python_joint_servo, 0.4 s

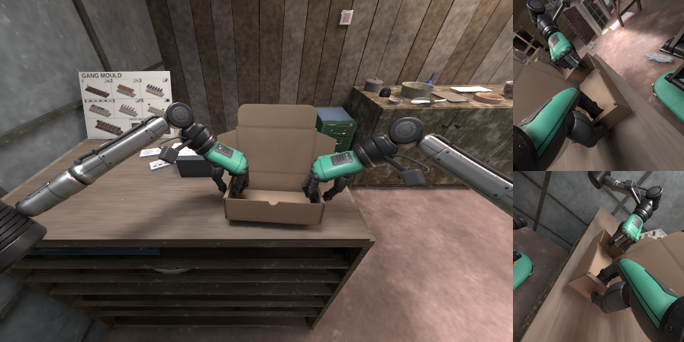R joints 65 49 -53 100 103 -73 -49, 483 -107 70, 3 13 -99, 1 99 13, 5, tips 15 37 123, 25 56 126, 7 57 126, -10 43 56, -22 42 50. L joints 69 45 -55 97 97 -80 -45, 489 107 69, 0 1 -100, 0 100 1, 5, tips 16 -29 123, 25 -49 126, 6 -50 125, -10 -43 56, -22 -42 51. Torso joints 239. Base. Head 6 32. Camera 146 9 422, 77 8 -63, 10 -100 -1
right.servo_j([1.136, 0.859, -0.927, 1.742, 1.798, -1.268, -0.863])
right.gripper.move(0.005)
right.move_thumb(0.015, 0.037, 0.123)
right.move_index(0.025, 0.056, 0.126)
right.move_middle(0.007, 0.057, 0.126)
right.move_ring(-0.010, 0.043, 0.056)
right.move_little(-0.022, 0.042, 0.050)
left.servo_j([1.212, 0.779, -0.967, 1.690, 1.698, -1.391, -0.785])
left.gripper.move(0.005)
left.move_thumb(0.016, -0.029, 0.123)
left.move_index(0.025, -0.049, 0.126)
left.move_middle(0.006, -0.050, 0.125)
left.move_ring(-0.010, -0.043, 0.056)
left.move_little(-0.022, -0.042, 0.051)
torso.move(0.239)
base.move(0.000, 0.000, 0.000)
head.move(0.099, 0.552)

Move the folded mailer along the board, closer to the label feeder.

right.servo_j([1.134, 0.865, -0.925, 1.739, 1.800, -1.272, -0.869])
right.gripper.move(0.000)
right.move_thumb(0.016, 0.046, 0.120)
right.move_index(0.022, 0.045, 0.122)
right.move_middle(0.006, 0.049, 0.122)
right.move_little(-0.021, 0.042, 0.051)
left.servo_j([1.214, 0.777, -0.968, 1.687, 1.695, -1.395, -0.784])
left.gripper.move(0.000)
left.move_thumb(0.017, -0.036, 0.121)
left.move_index(0.021, -0.040, 0.122)
left.move_middle(0.006, -0.044, 0.122)
left.move_ring(-0.011, -0.042, 0.057)
left.move_little(-0.021, -0.041, 0.051)
base.move(0.020, 0.107, -0.145)
head.move(0.097, 0.552)
